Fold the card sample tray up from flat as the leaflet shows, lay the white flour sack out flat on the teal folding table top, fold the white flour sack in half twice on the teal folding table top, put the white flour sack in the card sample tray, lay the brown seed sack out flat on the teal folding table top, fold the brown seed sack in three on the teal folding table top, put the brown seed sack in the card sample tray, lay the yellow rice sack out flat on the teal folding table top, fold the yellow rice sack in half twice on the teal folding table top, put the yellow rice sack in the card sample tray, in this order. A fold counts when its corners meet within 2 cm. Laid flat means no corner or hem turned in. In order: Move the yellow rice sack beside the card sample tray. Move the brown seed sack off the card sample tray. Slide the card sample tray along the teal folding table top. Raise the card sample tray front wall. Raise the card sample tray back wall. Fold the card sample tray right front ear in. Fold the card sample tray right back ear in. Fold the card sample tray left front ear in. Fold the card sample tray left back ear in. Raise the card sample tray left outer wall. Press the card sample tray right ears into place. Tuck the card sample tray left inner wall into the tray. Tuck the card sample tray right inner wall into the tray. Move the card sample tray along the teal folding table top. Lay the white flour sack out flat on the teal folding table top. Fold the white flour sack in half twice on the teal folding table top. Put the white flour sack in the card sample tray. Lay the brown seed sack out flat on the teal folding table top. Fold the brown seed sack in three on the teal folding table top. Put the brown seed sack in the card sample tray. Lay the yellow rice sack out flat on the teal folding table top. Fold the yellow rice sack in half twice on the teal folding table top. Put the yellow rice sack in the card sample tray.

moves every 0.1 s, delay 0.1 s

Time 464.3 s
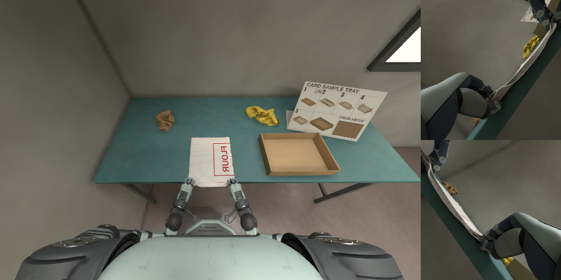C555 R524684311484564575475424559000t513530604i518542605m503541606r489538602e587637243 L473685310515564576477577440002t514469604i518454605m503454605r489458602e412637247 E500555

Re498501478
R500499500e496501478
R500499500e495501478
R501492506499499499500e502498490 L499493507499501500500e493496502
R501477519497497499500i495472482 L499477520497503500500e480487508
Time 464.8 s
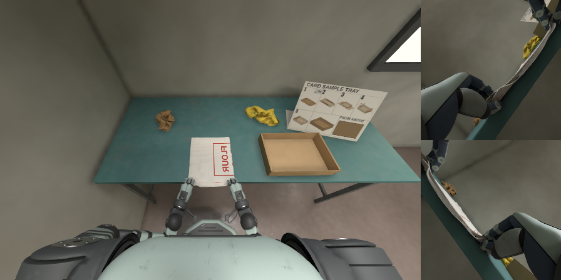C555 R524684311483564575475423559000t513530604i518542605m503541606r489538602e585638231 L473685310515564576477577440002t514469604i518454605m503454605r489458602e412637247 E500555

R500465531495496500500 L499464533495504500500t499493498r500501500
R500463535494495500500 L498458542496504500500i500501500m500501500
R499466539490496500500 L500464543492504500500t498487496i500501500
R499468540485499499500e512489533 L501468540485501501500t500494498i500502500m500501500
R498472539481501498500e508488540 L501471538481499502500t499502501i500499501m500501501r500503500
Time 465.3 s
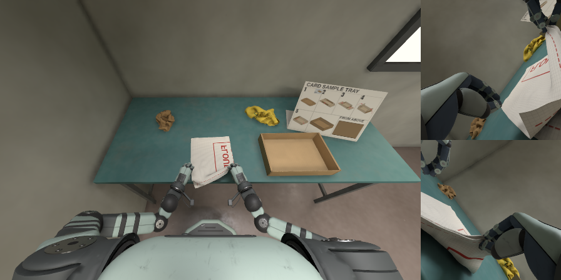C555 R523668326480572566471431566000t513530604i518541605m503541606r489538602e595632241 L473669325519572567472570434000t513466603i518456604m504456604r489459602e400627257 E500555

R497479538480502497500e506483549 L502478537480498503500t499501502i500502501m500503501
R498486539480502496500 L502485537480498503500t500499502m500502501r500498500e494465536
R499496534481502497500e498480545 L500495533481498502500t500497501m500501500e498465535
R500501519488501499500 L499500519488499501500t501489496i499507497m500503498e501478522
R501500504495500500500 L500500504495500500500t503477489i498514494m500506496
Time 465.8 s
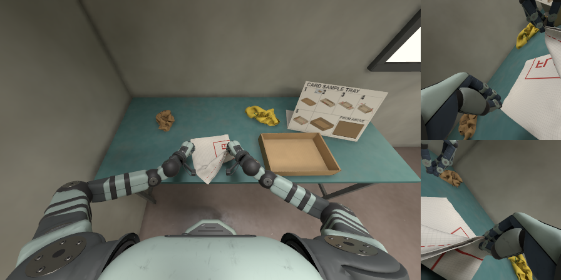C555 R522660347486592537472460587000t513530604i518541605m503541606r489538602e596623265 L473661345513592538474540412000t513466605i518457606m504458606r489459602e396610275 E500555

R500499496 Lt503475487i498516493m501507496
Lt503480490i498513494m501505497
Lt501496499i497504499m500501500
L500501500t501501500i500501500m499500500
L500500500t501502500i502502500m499500500
